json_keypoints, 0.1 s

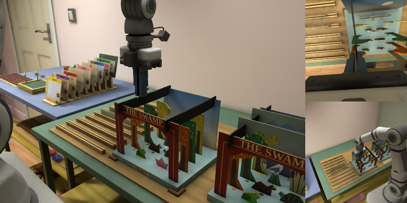R 483 84 192, 0 0 -100, 3 -100 0, 7. Base. Camera 21 -421 411, 67 66 -34, 70 -71 -1
{"arm": {"points": [483.3, 84.1, 311.9, 482.3, 97.4, 191.9, 483.2, 70.8, 191.9]}, "base": [0.0, 0.0, 0.000]}

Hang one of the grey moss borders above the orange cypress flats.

{"arm": {"points": [486.2, 81.9, 334.7, 484.4, 100.9, 214.8, 486.9, 63.0, 214.7]}}
